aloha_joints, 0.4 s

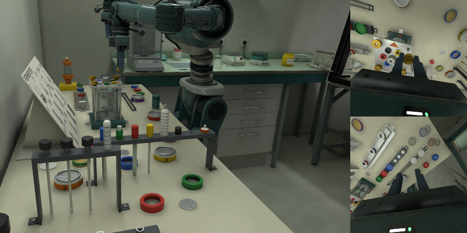R joints 86 85 -70 112 -84 106 60, 359 -418 329, 0 0 -100, -53 -85 0, 34. L joints 88 44 -86 119 -90 93 75, 388 149 252, 1 0 -100, -1 100 0, 26. Torso joints 495. Base. Camera 569 1323 449, -32 -89 -32, -95 32 5
[1.537, 0.775, -1.500, 2.071, -1.577, 1.622, 1.301, 0.23, 1.507, 1.484, -1.213, 1.959, -1.458, 1.846, 1.053, 0.31, 0.495, 0.000, 0.000, 0.000]

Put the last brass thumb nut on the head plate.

[1.531, 0.774, -1.504, 2.071, -1.584, 1.617, 1.302, 0.00, 1.507, 1.484, -1.213, 1.959, -1.458, 1.846, 1.052, 0.31, 0.495, 0.000, 0.000, 0.000]
